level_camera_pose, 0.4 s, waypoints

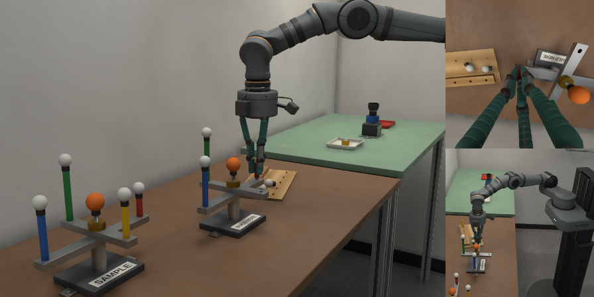R 86 340 1178, 0 100 -1, 35 -1 -94, 11. Base. Camera 1253, 0 24 97, 100 0 0
R521585545500600499535499406011 B500500500

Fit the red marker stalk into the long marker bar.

R521587545500600500535499406000
